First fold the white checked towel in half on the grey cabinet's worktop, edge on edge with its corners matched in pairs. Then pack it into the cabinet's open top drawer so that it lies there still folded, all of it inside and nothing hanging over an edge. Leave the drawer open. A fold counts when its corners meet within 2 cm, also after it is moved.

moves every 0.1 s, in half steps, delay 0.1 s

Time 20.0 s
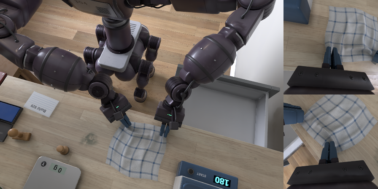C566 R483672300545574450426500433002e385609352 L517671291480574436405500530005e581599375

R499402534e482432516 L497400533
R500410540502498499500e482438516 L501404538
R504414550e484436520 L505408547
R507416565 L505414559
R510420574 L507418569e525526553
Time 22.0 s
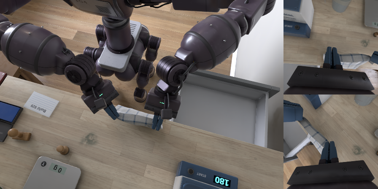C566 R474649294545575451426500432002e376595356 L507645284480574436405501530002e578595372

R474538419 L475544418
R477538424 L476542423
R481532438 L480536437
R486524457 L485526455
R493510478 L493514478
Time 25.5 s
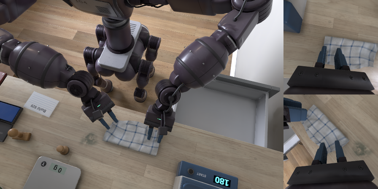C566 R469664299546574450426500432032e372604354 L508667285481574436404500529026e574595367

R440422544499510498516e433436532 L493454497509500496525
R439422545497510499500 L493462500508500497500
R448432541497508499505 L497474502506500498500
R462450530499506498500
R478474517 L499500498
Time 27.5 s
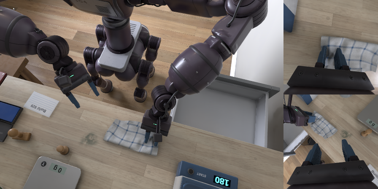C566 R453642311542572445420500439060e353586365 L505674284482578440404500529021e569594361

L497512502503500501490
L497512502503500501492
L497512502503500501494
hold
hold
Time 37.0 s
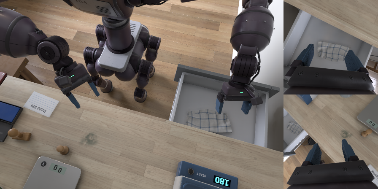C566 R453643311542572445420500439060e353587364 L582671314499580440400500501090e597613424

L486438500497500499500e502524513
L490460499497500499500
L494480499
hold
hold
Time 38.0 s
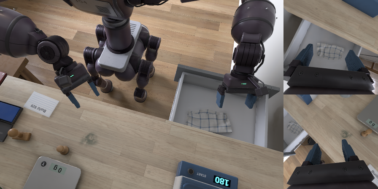C566 R453643311542572445420500439060e353587364 L579659314499579438400500501094e598616427

hold
hold
hold
hold
hold
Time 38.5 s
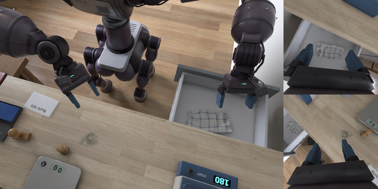C566 R453643311542572445420500439060e353587364 L579659314499579438400500501094e598616427

hold
hold
hold
hold
hold
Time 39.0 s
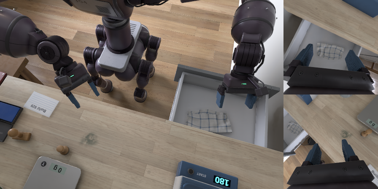C566 R453643311542572445420500439060e353587364 L579659314499579438400500501094e598616427

done
